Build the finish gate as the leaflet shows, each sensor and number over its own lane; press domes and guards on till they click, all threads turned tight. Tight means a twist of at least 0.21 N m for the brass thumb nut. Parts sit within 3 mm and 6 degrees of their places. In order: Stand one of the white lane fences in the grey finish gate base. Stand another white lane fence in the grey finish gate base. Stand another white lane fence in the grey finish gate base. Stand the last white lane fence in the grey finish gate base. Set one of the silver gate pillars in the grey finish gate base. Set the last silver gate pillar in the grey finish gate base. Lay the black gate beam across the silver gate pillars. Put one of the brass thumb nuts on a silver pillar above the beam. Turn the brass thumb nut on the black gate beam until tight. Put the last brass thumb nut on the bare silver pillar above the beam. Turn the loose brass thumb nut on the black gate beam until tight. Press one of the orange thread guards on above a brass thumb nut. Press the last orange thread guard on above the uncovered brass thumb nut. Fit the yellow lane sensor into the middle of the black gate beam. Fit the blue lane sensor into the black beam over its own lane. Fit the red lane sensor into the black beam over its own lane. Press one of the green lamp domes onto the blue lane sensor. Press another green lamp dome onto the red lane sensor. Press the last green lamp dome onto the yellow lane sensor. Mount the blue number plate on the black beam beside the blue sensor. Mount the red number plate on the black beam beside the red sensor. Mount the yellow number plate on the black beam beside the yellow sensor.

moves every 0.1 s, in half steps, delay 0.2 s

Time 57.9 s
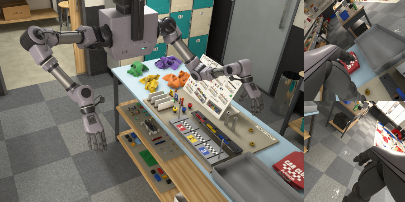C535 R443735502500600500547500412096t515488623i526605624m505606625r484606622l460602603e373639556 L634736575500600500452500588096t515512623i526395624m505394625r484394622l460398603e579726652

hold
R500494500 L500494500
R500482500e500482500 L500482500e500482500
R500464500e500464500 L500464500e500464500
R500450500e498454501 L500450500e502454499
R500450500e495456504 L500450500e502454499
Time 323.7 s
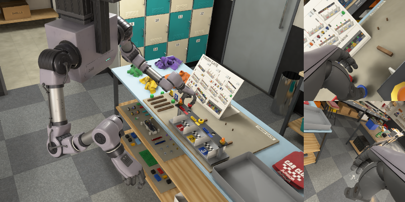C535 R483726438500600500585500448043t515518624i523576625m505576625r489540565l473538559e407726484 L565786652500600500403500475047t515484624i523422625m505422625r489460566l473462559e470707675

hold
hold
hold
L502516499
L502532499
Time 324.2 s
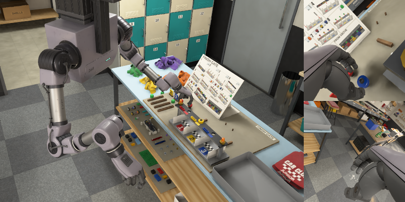C535 R483726438500600500585500448043t515518624i523576625m505576625r489540565l473538559e407726485 L563788653500600500403500477047t515484624i523422625m505422625r489460566l473462559e469706675

L500538497
L502534499
L502522499
L500508500
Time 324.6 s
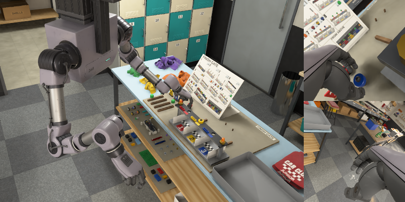C535 R483726438500600500585500448043t515518624i523576625m505576625r489540565l473538559e407726485 L564794653500600500403500477047t515484624i523422625m505422625r489460566l473462559e469712669

hold
hold
Lt500498500i500501500m500502500
Lt500495500i500505500m500505500
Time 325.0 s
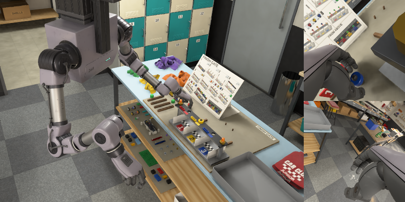C535 R483726438500600500585500448043t515518624i523576625m505576625r489540565l473538559e407726485 L564796653500600500403500477046t515484624i523423625m505423625r489460566l473462559e469712669

Lt500492500i499508500m500509500
Lt500490500i499510500m500510500
Lt500496500i500504500m500505500
Lt500496500i500504500m500504500
Lt500493498i500503499m500504498
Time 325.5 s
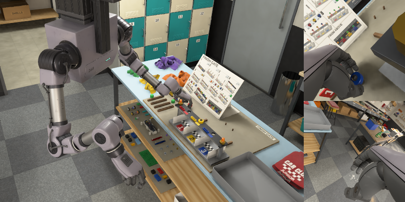C535 R483726438500600500585500448043t515518624i523576625m505576625r489540565l473538559e407726485 L564796653500600500403500477029t515475625i522432625m505432626r489460566l473462559e469712669

Lt502479494i499510498m500510496r500500497l500500498
L500496500t502477492i499510497m500511495
L500474500t502477492i499511497m500512496r500500497l500500497
L500456500t502479493m500511496r500500497
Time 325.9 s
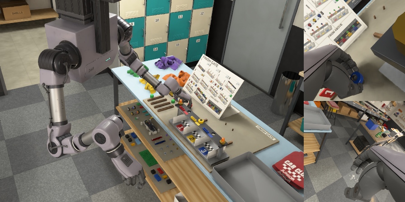C535 R483726438500600500585500448043t515518624i523576625m505576625r489540565l473538559e407726485 L564796653500600500403500477025t515473624i522434625m505433625r489460564l473462558e469712669

L501466502501500502500t502480494i499510497l500500498
Lt502481494r500500497l500500498
L499500498t501483495i499509497m500510496r500499497l500500498
Lt501485496i499508498m500509497l500499498
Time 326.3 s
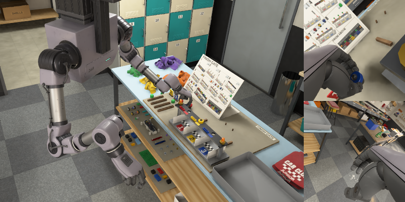C535 R484726438500600500585500448043t515518624i523576625m505576625r489540565l473538559e407726485 L564789653500600500403500477024t515473624i522434625m505433625r489460560l473462555e469708674

L505498496t501486496i499507498m500508497r500499498l500499498
L522486476r500499498l500499498
L542474451l500499498
L559466431t502485496r500499499
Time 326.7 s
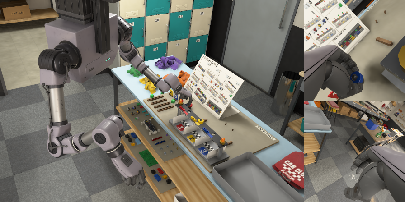C535 R483726438500600500585500448043t515518624i523576625m505576625r489540565l473538559e407726485 L565788651500600500403500477025t515473624i522434625m505433625r488459557l473461553e470709672

L568460420502500499500t502483495i499508498m500509497r500499499l500499499
L572456412t502481494i499509497m500510496
L566456409
L558456408
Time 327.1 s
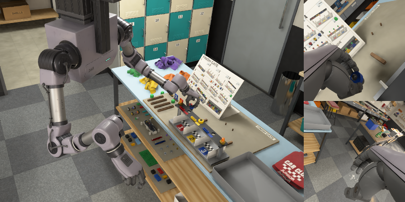C535 R483726438500600500585500448043t515518624i523576625m505576625r489540565l473538559e407726485 L579780635500600500403500477024t515473624i522434625m505433625r488457556l472460551e479718658

L551456403t502479494i499510498m500511496
L543454397t502478493i499510497
L535454393i499511497
L523456395502500499500t502479493i499510497
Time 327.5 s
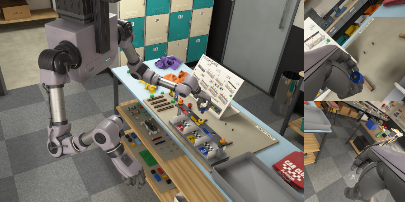C535 R484726438500600500585500448043t515518624i523576625m505576625r489540565l473538559e407726485 L591770614500600500403500477024t515473624i522434625m505434625r488457556l472460551e490725637

L515454392
L507456388t502480494
L501454388
L493456387
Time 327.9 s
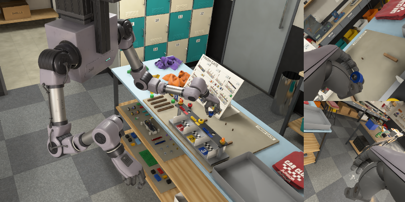C535 R483726438500600500585500448043t515518624i523576625m505576625r489540565l473538559e407726485 L594762594501600501403501477024t515473624i522434625m505434625r488457556l472460551e495726614

L486462391t502482494i499509497m500510496
L482476394t502482495i499508498
L486498410
L493530446t502478493i499510497m500511496
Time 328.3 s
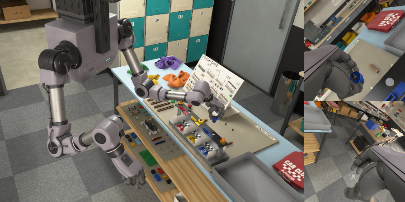C535 R483726438500600500585500448043t515518624i523576625m505576625r489540565l473538559e407726485 L593753570501600501403501477024t515473624i522434625m505434625r488457556l472460551e495723592

L497554481i499511497
L498544501
hold
L502502499
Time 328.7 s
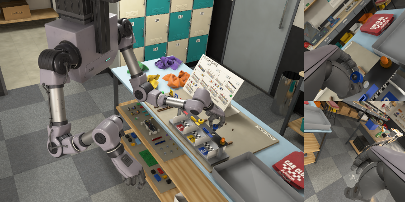C535 R483726438500600500585500448043t515518624i523576625m505576625r489540565l473538559e407726485 L591761560500600501403501477024t515473624i522434625m505434625r488457556l472460551e493722587

L500500500
L500500500t502479494i499510497
L501504502499500498500
L501508502
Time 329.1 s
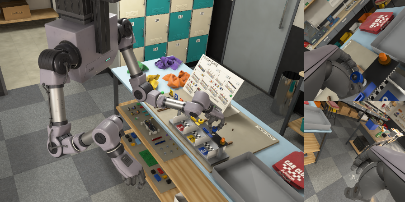C535 R483726438500600500585500448043t515518624i523576625m505576625r489540565l473538559e407726485 L591761560501600501403501477024t515473624i522434625m505434625r488457556l472460551e493722587

L498508501499500498500t502480494i499509497m500510496
L500508500497500500500
L500510500t502482495
L500512500
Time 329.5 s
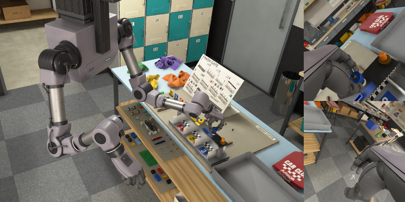C535 R483726438500600500585500448043t515518624i523576625m505576625r489540565l473538559e407726485 L591763560502600500403501477024t515473624i522434625m505434625r488457556l472460551e492723588

Lt502481494
hold
hold
L500508500t502479493i499510497m500511496
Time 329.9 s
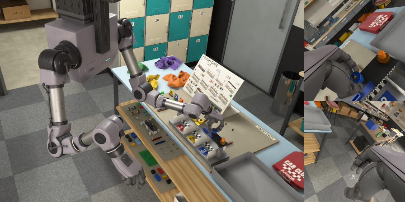C535 R483726438500600500585500448043t515518624i523576625m505576625r489540565l473538559e407726485 L591764560501600499403501477024t515473624i522434625m505434625r488457556l472460551e492723588

L500516500
L500520500
L500518500
L500512500t502478493
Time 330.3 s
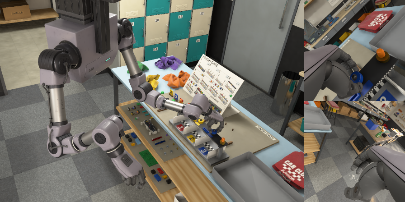C535 R483726438500600500585500448043t515518624i523576625m505576625r489540565l473538559e407726485 L591767560501600499403501477024t515473624i522434625m505434625r488457556l472460551e492723588

hold
Lt503477492i499511497
hold
Lt502483495i499508498m500509497
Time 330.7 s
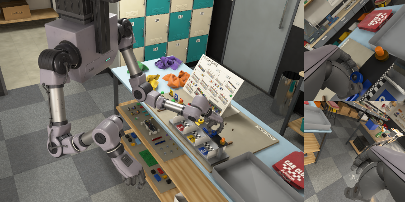C535 R484726438500600500585500448043t515518624i523576625m505576625r489540565l473538559e407726485 L591768560501600499403501477024t515473624i522434625m505434625r488457556l472460551e492723588

Lt501494499i500503499m500503499
Lt500501500i500500499m500500499
L498504501i500499500m500499500
Lt500501500
Lt500501500i500499500m500499500
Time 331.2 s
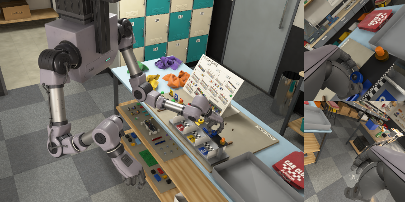C535 R484726438500600500585500448043t515518624i523576625m505576625r489540565l473538559e407726485 L591768560501600499403501477027t515474624i522433624m505432625r488457556l472460551e492723588

Lt500504500i500498500m500497500
Lt500509500i501493500m500493499r500501503l500501502
Lt500512501i501491501m500492500r500501505l501502505
Lt500512501i501494500r500501506l501502506
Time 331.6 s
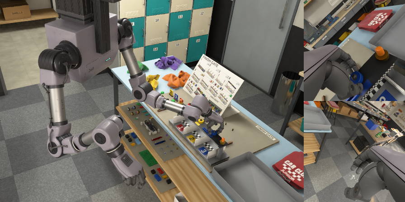C535 R484726438500600500585500448043t515518624i523576625m505576625r489540565l473538559e407726485 L591768560501600499403501477030t515475623i523430625m505430625r488457556l472460551e492723589

Lt499510501r500501506l500501505
Lt499508500r500501505l500500503
L497498500t499506500l500500502
L497472500r500501502
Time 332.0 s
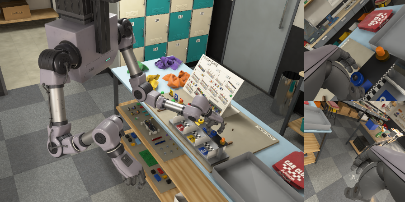C535 R484726438500600500585500448043t515518624i523576625m505576625r489540565l473538559e407726485 L592768560501600499403501477048t515486624i523423625m505423625r489459564l473462558e492723589

L500438500t500498500
L502420499t501495500
L502424499t501494500
L500454500
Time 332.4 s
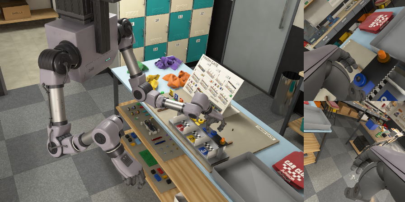C535 R484726438500600500585500448043t515518624i523576625m505576625r489540565l473538559e407726485 L591757560502600499403501477050t515487624i523423625m505423625r489460566l473462559e493723588

L500484500
hold
hold
hold
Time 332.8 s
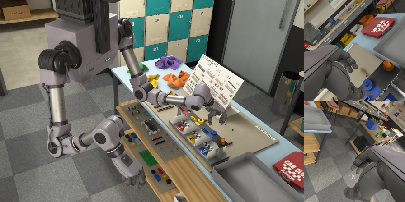C535 R483726438500600500585500448043t515518624i523576625m505576625r489540565l473538559e407726485 L591751560501600499403501477046t515484624i523423625m505423625r489460566l473462559e494722587

hold
B499505500
B496516500
B491531500
B488544500
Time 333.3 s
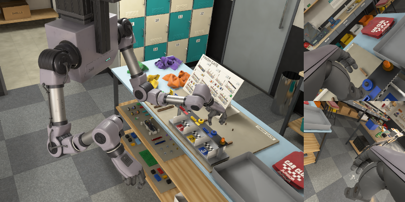C535 R484726439500600500585500448043t515518624i523576625m505576625r489540565l473538559e408726487 L592751561501600499403501477046t515484624i523423625m505423625r489460566l473462559e495722589

B487550500
B488546500
B490536500
B494520500
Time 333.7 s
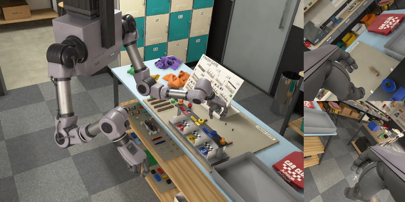C535 R490726460500600500585500448043t515518624i523576625m505576625r489540565l473538559e414726506 L598751582502600499403501477046t515484624i523423625m505423625r489460566l473462559e500722608

hold
hold
hold
hold
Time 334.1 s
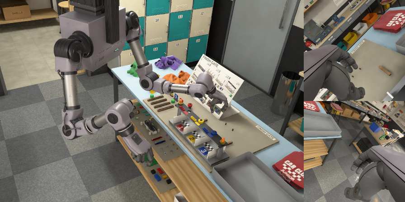C535 R491726465500600500585500448043t515518624i523576625m505576625r489540565l473538559e415726512 L599751587501600499403501477046t515484624i523423625m505423625r489460566l473462559e502722614

hold
L491512529
L481526561
L474538586
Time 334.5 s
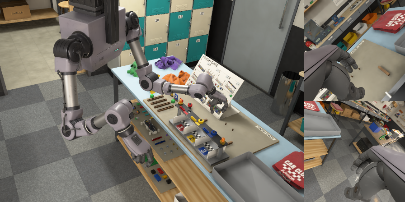C535 R491726465500600500585500448043t515518624i523576625m505576625r489540565l473538559e415726511 L599751587501600499403501477046t515484624i523423625m505423625r489460566l473462559e501723615

L473542597
L470544603
L468544604501500502500
L470544603
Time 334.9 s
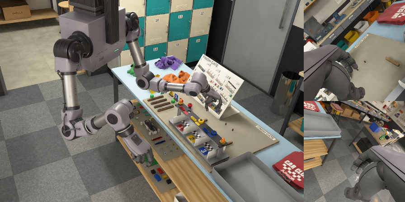C535 R491726465500600500585500448043t515518624i523576625m505576625r489540565l473538559e415726511 L593760606502600499403501477046t515484624i523423625m505423625r489460566l473462559e494729634

L471544601
L470544603
L468544604
L470544603
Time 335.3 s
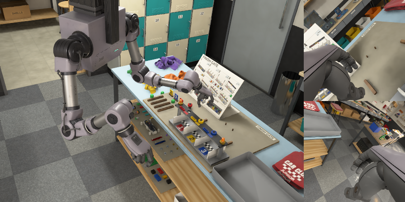C535 R491726465500600500585500448043t515518624i523576625m505576625r489540565l473538559e415726511 L586770631501600500403501477046t515484624i523423625m505423625r489460566l473462559e486729658

L470544603
L470544603
L470544597501500502500
L477544578
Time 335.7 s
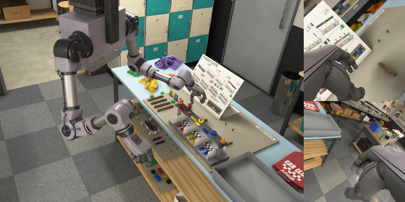C535 R491726465500600500585500448043t515518624i523576625m505576625r489540565l473538559e415726511 L580779650501600500403501477046t515484624i523423625m505423625r489460566l473462559e480722681

L485540553
L492524525
L497508508
L500500500500498500500
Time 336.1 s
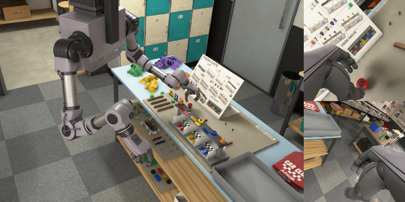C535 R491726465500600500585500448043t515518624i523576625m505576625r489540565l473538559e415726511 L575788665500600500403500477046t515484624i523423625m505423625r489460566l473462559e478717689

L500500500
hold
hold
hold
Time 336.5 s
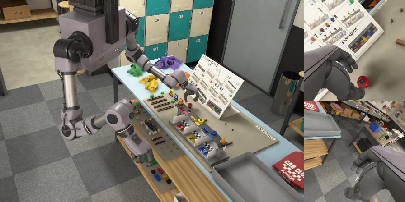C535 R491726465500600500585500448043t515518624i523576625m505576625r489540565l473538559e415726512 L575788665500600500403500476046t515484624i523423625m505423625r489460566l473462559e478717689

L500500497
hold
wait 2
L500516500
L500532500
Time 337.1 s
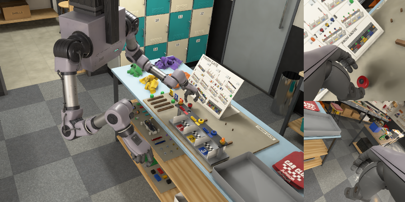C535 R491726465500600500585500448043t515518624i523576625m505576625r489540565l473538559e415726512 L575788665500600500403500476046t515484624i523423625m505423625r489460566l473462559e478717689

L499538498
L500534500
L500522500500502500500
hold
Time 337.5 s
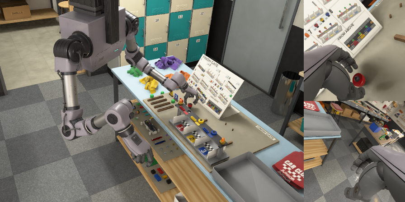C535 R491726465500600500585500448043t515518624i523576625m505576625r489540565l473538559e415726512 L575795665500600500403500476046t515484624i523423625m505423625r489460566l473462559e477720684

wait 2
Lt500497500i500502500m500503500
Lt500494500i499506500m500506500
Lt500491500i499509500m500509500
Lt500497500i500504500m500503500
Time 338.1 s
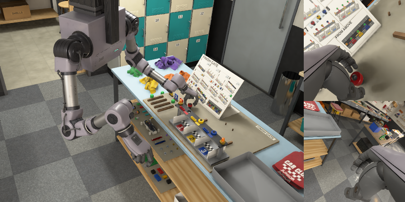C535 R491726465500600500585500448043t515518624i523576625m505576625r489540565l473538559e415726512 L575796665500600500403500477043t515482624i523424625m505424625r489460566l473462559e478721684

Lt500490498i500504500m500504499r500500499l500500499
Lt500501500i500499500m500501500r500499500l500500501
Lt500499501i500503501m500504501r500500501l500500501
Lt500496500i500502500m500502500r500500501
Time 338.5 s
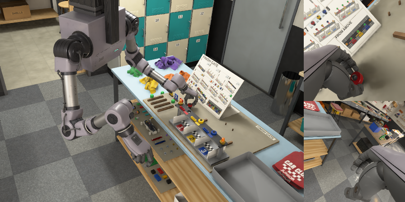C535 R491726465500600500585500448043t515518624i523576625m505576625r489540565l473538559e415726512 L575796665500600500403500477028t515474623i522431625m505431625r489460565l473462559e478721684

Lt502477493i499511497m500510496r500500498l500500498
Lt504463484i499518494m500517492r500500497
L500486500t504464484i499518494m500518492r500500497l500500497
L500462500t503468486r500500497l500500498
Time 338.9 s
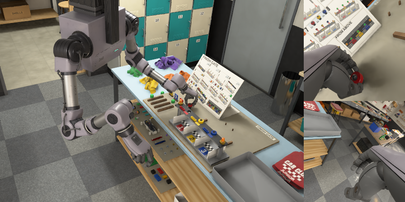C535 R491726465500600500585500448043t515518624i523576625m505576625r489540565l473538559e415726512 L575796665500600500403500477025t515472624i522433625m505432625r489460565l473462559e478721684

L501458502t502476491i499514496m500515494r500500497l500500498
Lt502480494i499511497m500512496r500500497l500500498
L499496498t501483495i499509498m500510497r500500497l500500498
L499500498t501486496i499508498m500508497l500500498
